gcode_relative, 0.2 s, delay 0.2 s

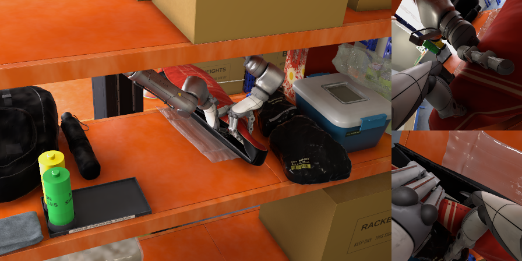R 663 -42 98, 33 91 -24, -3 -24 -97, 104, tips 8 -15 131, 14 109 135, 3 113 136, -12 116 131. L 734 -112 103, 15 -9 -98, 39 92 -3, 26, tips 12 -11 134, 25 -55 135, 7 -52 136, -11 -58 131. Base. Camera 1613 -1273 1064, -57 61 -55, 70 71 5

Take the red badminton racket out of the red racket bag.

T1 G91 G1 X-1.9 Y-2.8 Z-6.0 A0.8 B0.3 C0.7 S103.7
T2 G91 G1 X-0.1 Y-0.1 Z-7.5 A0.0 B0.0 C0.0 S11.4
